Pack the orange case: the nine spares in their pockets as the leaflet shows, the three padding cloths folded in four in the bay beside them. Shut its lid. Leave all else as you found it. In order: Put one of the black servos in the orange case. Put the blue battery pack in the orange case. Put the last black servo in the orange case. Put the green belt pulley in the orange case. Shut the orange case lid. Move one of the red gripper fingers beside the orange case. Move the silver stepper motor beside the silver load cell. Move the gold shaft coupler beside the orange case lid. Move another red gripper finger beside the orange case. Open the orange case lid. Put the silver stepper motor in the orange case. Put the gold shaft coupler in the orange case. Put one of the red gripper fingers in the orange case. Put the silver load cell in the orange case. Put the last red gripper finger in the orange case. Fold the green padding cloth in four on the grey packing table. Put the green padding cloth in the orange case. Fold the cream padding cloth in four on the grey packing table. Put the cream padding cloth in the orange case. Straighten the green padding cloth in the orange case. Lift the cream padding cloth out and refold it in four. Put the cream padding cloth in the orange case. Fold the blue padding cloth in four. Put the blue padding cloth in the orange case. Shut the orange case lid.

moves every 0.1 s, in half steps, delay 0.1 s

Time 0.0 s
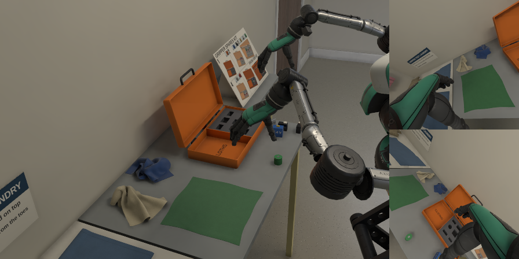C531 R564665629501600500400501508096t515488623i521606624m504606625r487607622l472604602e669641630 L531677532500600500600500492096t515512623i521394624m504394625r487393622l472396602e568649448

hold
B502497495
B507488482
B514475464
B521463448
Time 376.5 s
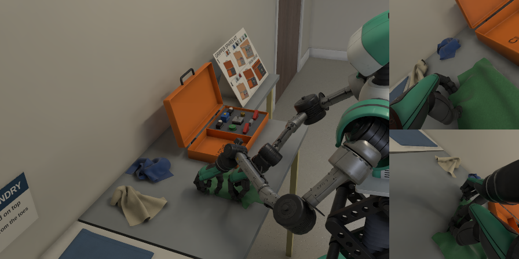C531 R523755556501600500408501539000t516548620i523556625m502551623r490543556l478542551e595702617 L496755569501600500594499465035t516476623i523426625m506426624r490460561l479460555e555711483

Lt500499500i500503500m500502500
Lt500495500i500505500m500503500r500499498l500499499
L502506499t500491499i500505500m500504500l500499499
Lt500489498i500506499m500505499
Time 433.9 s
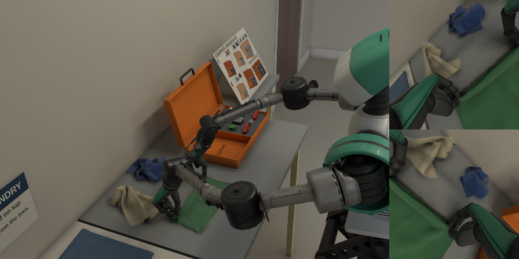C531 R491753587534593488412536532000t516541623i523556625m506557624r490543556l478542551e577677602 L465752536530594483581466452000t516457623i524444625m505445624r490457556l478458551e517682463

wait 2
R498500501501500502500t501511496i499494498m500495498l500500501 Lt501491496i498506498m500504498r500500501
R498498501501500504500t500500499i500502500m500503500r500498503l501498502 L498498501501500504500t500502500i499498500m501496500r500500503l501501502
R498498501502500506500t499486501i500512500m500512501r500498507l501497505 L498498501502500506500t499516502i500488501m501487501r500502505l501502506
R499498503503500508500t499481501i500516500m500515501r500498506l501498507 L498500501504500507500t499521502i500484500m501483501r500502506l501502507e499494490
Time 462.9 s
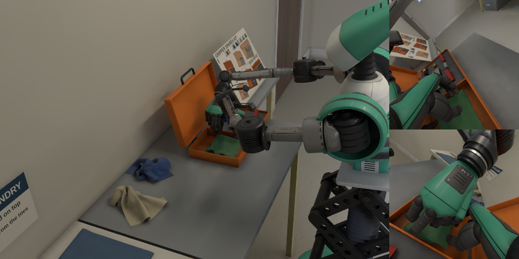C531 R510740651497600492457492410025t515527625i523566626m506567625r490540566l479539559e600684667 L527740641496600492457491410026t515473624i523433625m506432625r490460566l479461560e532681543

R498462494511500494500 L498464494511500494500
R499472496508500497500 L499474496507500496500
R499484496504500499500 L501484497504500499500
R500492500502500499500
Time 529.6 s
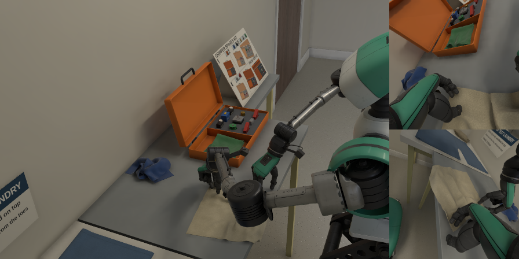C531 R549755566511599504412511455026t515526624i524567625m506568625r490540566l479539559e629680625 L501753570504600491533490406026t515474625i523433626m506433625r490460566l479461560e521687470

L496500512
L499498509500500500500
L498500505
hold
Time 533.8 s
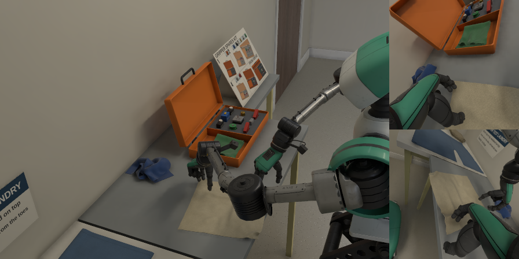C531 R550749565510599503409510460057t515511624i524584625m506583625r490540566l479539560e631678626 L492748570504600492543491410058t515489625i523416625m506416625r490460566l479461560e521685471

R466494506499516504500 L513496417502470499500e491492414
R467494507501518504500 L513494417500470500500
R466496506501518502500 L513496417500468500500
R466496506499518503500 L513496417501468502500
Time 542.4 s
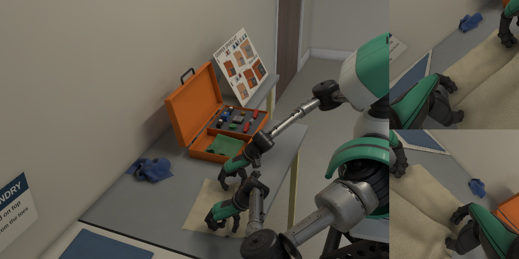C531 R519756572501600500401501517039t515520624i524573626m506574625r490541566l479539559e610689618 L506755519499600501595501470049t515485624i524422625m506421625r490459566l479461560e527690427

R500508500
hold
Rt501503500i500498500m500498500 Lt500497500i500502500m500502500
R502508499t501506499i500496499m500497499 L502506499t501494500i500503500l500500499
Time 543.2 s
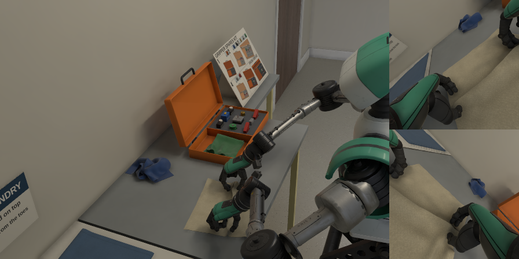C531 R520756571501600500401501517017t516534622i523565624m506566624r490541563l479539557e610689618 L507755519499600501595501470028t516471622i523429625m506428624r490460563l479461557e527690426

R506504498t500506499i500495500m500496499l501500498 L507504495t500493498i500507499m500506499l500500498
R506504500i500496500m500496500r500500497l500500498 L507504495t500494499i500506499m500505500r500500497l500500498
R506506500t500504499i500496499m500496499r500500497l500500498 L506506498t500495499i500506499m500505500r500500497l500500498
R506506500t500504499i500496499m500496499l500500498 L506506498m500504500l500499498
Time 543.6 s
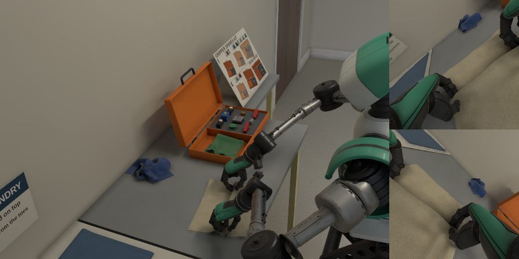C531 R521757571501600500401501517004t516541620i523560623m506561623r490541560l479540555e611689618 L508755518499600501595501470011t516462621i523436624m506436623r491460560l479460555e527690426

R506506498i500496500r500501497l500501498 L506504498t500496500i500504500m500504500r500499497l500499498
R506506498t500503500m500497500l500501498 L508504497i500504500m500503500l500499498
R508506499t500504499i499496500 L508506497t500496499m500503500r499499498l500499498
R508508499t500506499m500496500r499501499l500501499 L508506497t500496499i500504500m500504500r499499499
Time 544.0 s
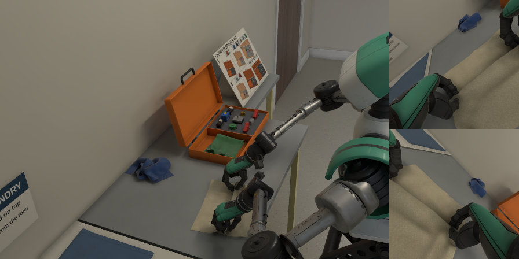C531 R521757571500600500401500517001t516542621i523558624m506558623r491541557l479541552e612690618 L509755518499600501595502470003t516458621i523441623m506440623r491459557l479459552e527690426

R508508499i499495499m500496499r499501499l500501499 L507506495t500495499i499504500l500499499
R506508500t500507498m500496499 L505506496m500504499r500498499
R506508500t500508497i500494498m499495498r500501499 L505506496t500495499i499505499m500504499
R506508500 L507506495t501494498i500506499
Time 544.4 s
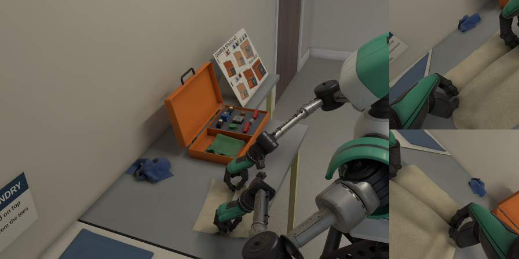C531 R522756571500600500401500517001t516542622i523558624m506558624r490542556l478542551e612690618 L510755518499600501595502470000t516457621i523442624m506443623r490457556l478458551e527691426

R508508499 Lm500504499
Rm500495498 L505508496t501493498
L504508499i499506498m499505498
hold
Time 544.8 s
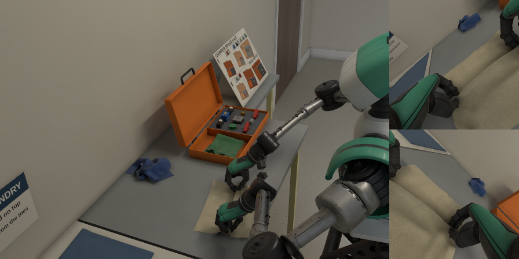C531 R523756571500600500401500517001t516542621i523557624m506557624r490543556l478542551e613690618 L511755517498600501595502470000t516457621i524443624m507443624r490457556l478458551e528691425

Ri499494499 Lt501492497i498507498
Lm500505498
hold
R503508501t500509497i499494498m500495498 L501508497
R503506501 L501506497
R503500501i499494498 L501500497
R503492501m500494498 L499492498497500497500
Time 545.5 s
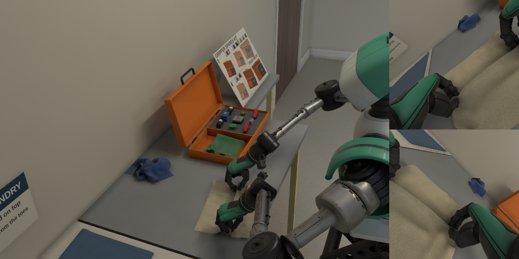C531 R523756571501600500401501517001t516541622i523557624m506557624r490543556l478542551e613689619 L511755517499600501595502470000t516457622i523443625m506444624r490457556l478458551e528691425

R503478501501500497500t500510497 L497480499497502497500t501491497
R502464499i499493498 L496466501m500505498
R502456499 L496456501499504498500i499507498
R504452499499502498500t500511496m499494497 L492452503499506498500
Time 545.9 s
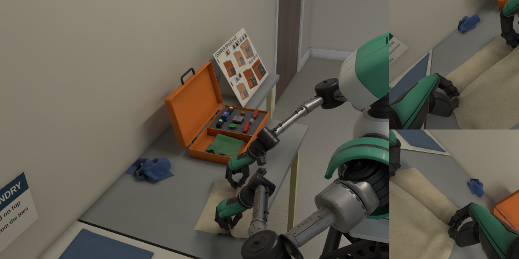C531 R523751571502600500401502517000t516542622i524557625m507556624r490543556l478542551e613688619 L510750517500600500595500469000t516457622i523443625m506444624r490457556l478458551e527689425

R504452501499506498500i498492497 L491452503499506498500m499506498
R506452500500508500500m499493497 L489452504500508500500t501490496i499508497
R506454500500508500500 L487454505500510500500
R508454499500510500500e495480504 L486454507500510500500e493474498
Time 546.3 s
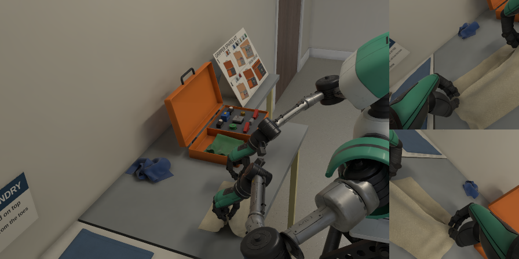C531 R524742571502600500402502521000t516542623i523557625m506556624r490543556l478542551e613685620 L508741518501600500593499464000t516457622i523444625m506445624r490457556l478458551e526686424

R506454500500512500500 L486454509500512500500
R506454500500512500500 L484454510500512500500
R507454502500514500500 L484454510500514500500
R509456501502512499500 L484456510500514500500
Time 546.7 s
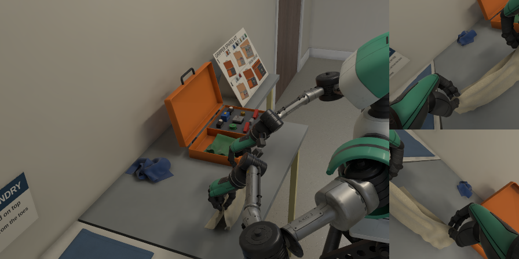C531 R525733571502600500404502529000t516541623i523557625m506556624r490543556l478542551e613681621 L505731520501600499590499457000t516457622i524444625m506445624r490457556l478458551e525681423

R509462501501512497500 L486462509500512500500
R506468500499510498500 L487470506500508500500
R502478499 L493478505500506500500
R502488499500504500500 L497486503
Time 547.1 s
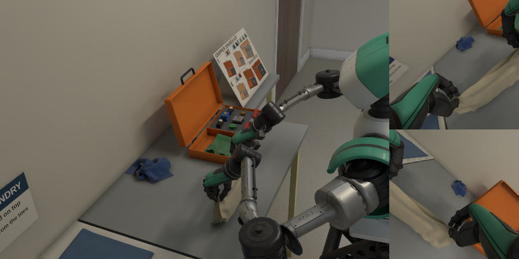C531 R527725571502600500407502536000t516541623i523557625m506556624r490543556l478542551e612679621 L503724521501600499587499450000t516457622i524444625m506445624r490457556l478458551e524678424

L499494503500502500500
hold
L500500500
hold
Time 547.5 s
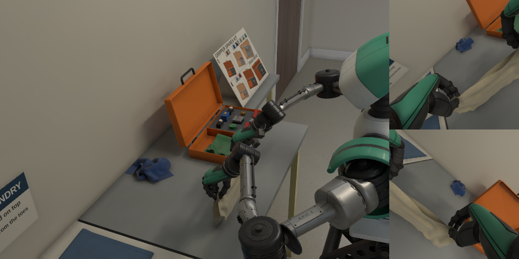C531 R527724571502600500407502538000t516541623i523557625m506556624r490543556l478542551e611679621 L502723522501600499586499449000t516457622i524444625m506445624r490457556l478458551e524677424

R500498500
hold
hold
hold
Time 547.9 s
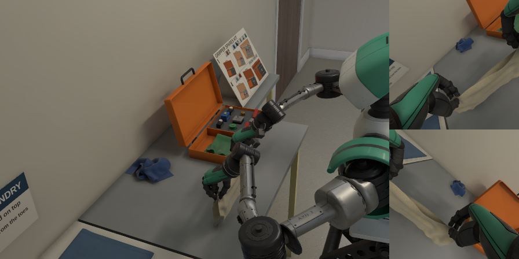C531 R527724571502600500407502537000t516541623i523557625m506556624r490543556l478542551e611679621 L502723522501600499586499449000t516457622i524444625m506445624r490457556l478458551e524677424

hold
hold
hold
hold
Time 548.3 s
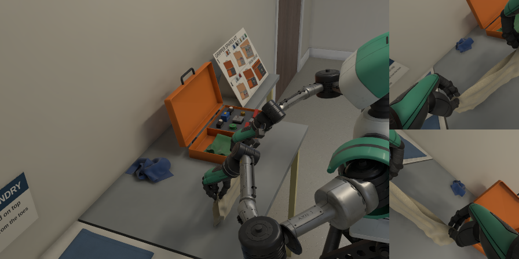C531 R527724571502600500407502537000t516541623i523557625m506556624r490543556l478542551e611679621 L502723522501600499586499449000t516457622i524444625m506445624r490457556l478458551e524677424

hold
hold
hold
hold
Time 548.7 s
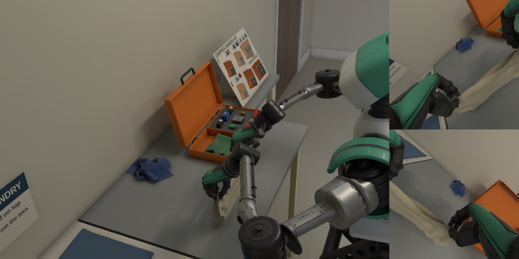C531 R527724571502600500407502537000t516541623i523557625m506556624r490543556l478542551e611679621 L502723522501600499586499449000t516457622i524444625m506445624r490457556l478458551e524677424

hold
hold
hold
hold
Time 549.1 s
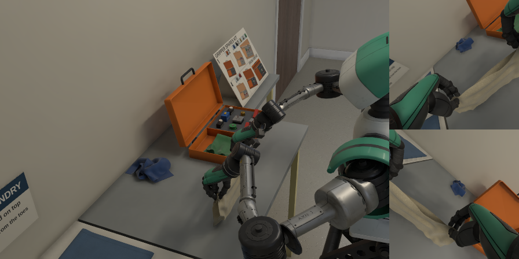C531 R527724571502600500407502537000t516541623i523557625m506556624r490543556l478542551e611679621 L502723522501600499586499449000t516457622i524444625m506445624r490457556l478458551e524677424

hold
hold
hold
hold
R499504503 L498504501
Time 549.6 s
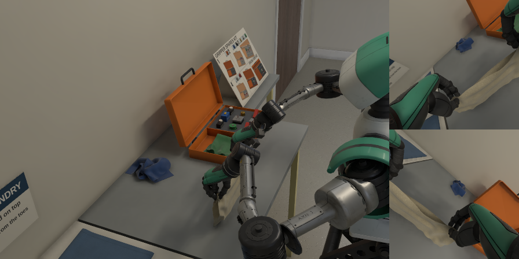C531 R527724571502600500407502537000t516541623i523557625m506556624r490543556l478542551e611679621 L502723522501600499586499449000t516457622i524444625m506445624r490457556l478458551e524677424

R495510504 L494510502500498500500
R489518506 L491518503502496499500
R484524508 L485524505503496501500
R478530510500498500500 L480530509500496500500
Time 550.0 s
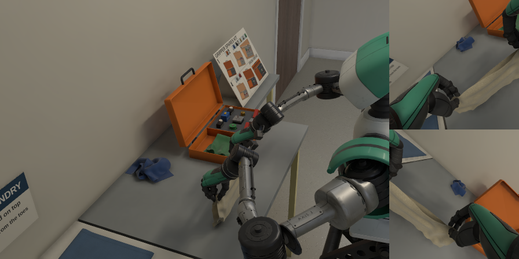C531 R526727572502600500407502538000t516541623i523557625m506556624r490543556l478542551e611680621 L501726522501600500587499451000t516457622i524444625m506445624r490457556l478458551e524678424

R475532513499498498500 L474532511499496498500
R469532515499500496500e485504493 L469532515499498496500
R465530516498500494500 L467530516498498494500
R464526517498500494500 L465528516495500493500e490502527
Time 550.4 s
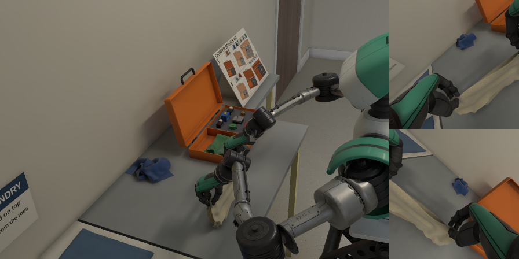C531 R520733575505600499407504537000t516541623i523557625m506556624r490543556l478542551e609681620 L496732525503600499588497452000t516457622i524444625m506445624r490457556l478458551e523681427

R465526514495500493500 L464526517495500493500
R464526517495500493500 L464524517495500493500
R464526517497500491500 L464526519497500491500
R462524518496500489500 L462524518495500491500
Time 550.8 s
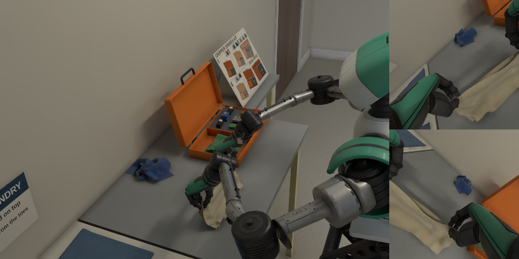C531 R513739578510599497408511537000t516541623i523557625m506556624r490543556l478542551e604683617 L489738528509600495588490453000t516457622i524444625m506445624r490457556l478458551e521682433

R462522518496500489500 L462524518494500489500
R462522518496500489500 L462522518494500489500
R462522518496500489500 L462522518494500489500
R459524516494500489500 L460522518494500489500
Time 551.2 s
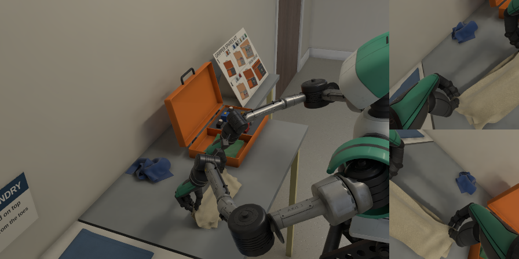C531 R506744582519598494409520536000t516541623i523557625m506556624r490543556l478542551e598684613 L481743532517598491586481453000t516457622i524444625m506445624r490457556l478458551e520684442

R460524518494502489500 L460524520494500489500
R462524518496502489500 L462524519494500489500
R462524518496500489500 L462524518494500489500
R465522514497500491500 L465522516495500491500
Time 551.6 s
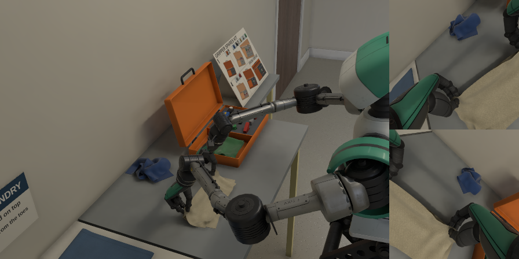C531 R498749585527596490411529536000t516541623i523557625m506556624r490543556l478542551e590685606 L474748535525596487584472454000t516457622i524444625m506445624r490457556l478458551e519685452

R470518512497500492500 L471518514497500492500
R480512509498500494500 L480512509499500496500
R487508506 L487506505499500498500
L494502502
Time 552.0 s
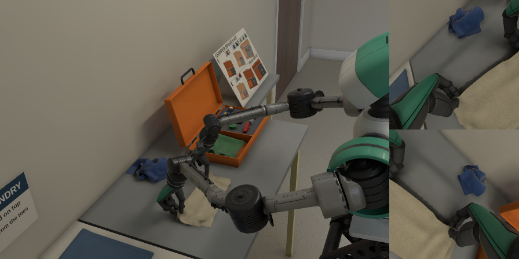C531 R493752587533594487413535535000t516541623i523557625m506556624r490543556l478542551e582685598 L468752538530594485583466455000t516457622i524444625m506445624r490457556l478458551e520686463

L499500503
hold
hold
hold
hold
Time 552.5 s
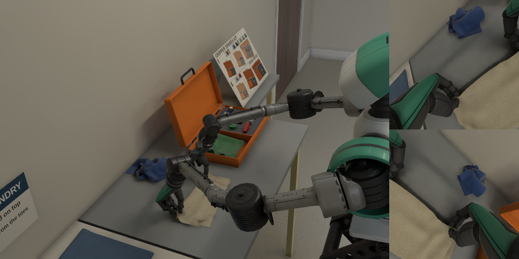C531 R492753588532594488413535535000t516541623i523557625m506556624r490543556l478542551e582685597 L468752538530594485583466455000t516457622i524444625m506445624r490457556l478458551e520686464

hold
Rt501510496i499493498m500495498 Lt501491497i499506498m500504498
R498500501501500502500t500500499i500501499m500502499r500499502l500499501 L498500501501500502500t500501500i499499500m500497500r500501502l500501501
R496500501501500504500t499487501i500511500m501512500r500498506l501498506 L498500501501500504500t500515502i500488501m501487501r500502507l501501504
R496500501502500506500t499480502i500516501m500516501r500498509l501498505 L498500501502500506500t499522502i500484500m501483501r500502506l501502508
R498498501503500508500t499481502i500515501m500515501l500499504 L496498501503500509500i500485500l501502507
R498498501503500509500t500489501i500507500m500507501l500500502 L496498501505500509500i500492500m500493500r500500502e497496484
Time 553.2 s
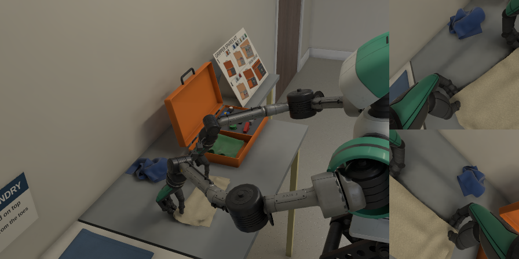C531 R492753588530595488412533535019t515532624i523565625m506565624r490541561l479540555e582686598 L467752538528595485583468455019t515468624i524435625m506434625r490459561l479459555e520686463

R496498501504500511500r500500502l500500502e510496516 L496500501505500509500t500504500r500500502
R494500502504500511500t500499500 L496500501505500509500r500500502l500500501
R494498502503500509500l500500502 L494500502506500511500r500500502
R497502503503500509500 L496500501506500511500r500500502
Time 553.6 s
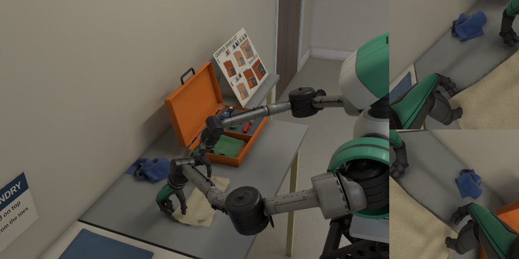C531 R491753588523597491410525536037t515521624i523572625m506572625r490540566l478540558e584685600 L466752539522597488585475454037t515479624i523427625m506428625r490459564l479461559e519686460

R497500503505500509500 L496500501505500509500
R496500501504500511500t500499500i500502500m500502500 L495500504505500509500t500501500i500499500m500498500r500501501
R492498503504500511500l501499501 L493500505504500511500
R491500505504500511500 L491500505504500511500
